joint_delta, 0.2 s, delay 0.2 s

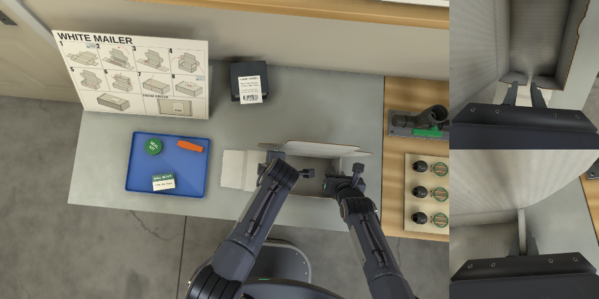R joints -46 41 -43 108 3 12 10, 550 -132 27, 54 0 -84, -1 -100 0, 9. L joints -24 37 -5 86 -23 56 -61, 535 84 77, 18 0 -98, -98 2 -18, 26. Torso joints 413. Base. Camera 427 215 1078, 15 1 -99, 9 -100 0

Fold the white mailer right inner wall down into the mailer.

R519516517504505478498497 L504509500498504504498502 T498 B500500500
